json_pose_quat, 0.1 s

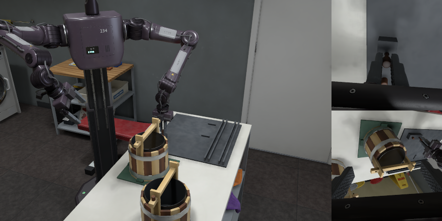R 536 -167 1208, -13 57 -81, -86 35 38, 108. L 309 287 891, 0 0 -100, 69 72 0, 12. Base. Camera 1727 -248 1778, -83 32 -45, 37 93 -1
{"right": {"position": [0.536, -0.167, 1.208], "rotation": [0.093, -0.492, 0.815, 0.290], "gripper": 0.108}, "left": {"position": [0.309, 0.287, 0.891], "rotation": [0.000, -0.374, -0.927, 0.002], "gripper": 0.012}, "base": [0.000, 0.000, 0.000]}

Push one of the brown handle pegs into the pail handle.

{"right": {"position": [0.529, -0.124, 1.190], "rotation": [0.172, -0.440, 0.828, 0.303], "gripper": 0.068}, "left": {"position": [0.323, 0.279, 0.942], "rotation": [0.000, -0.374, -0.928, 0.002], "gripper": 0.000}}
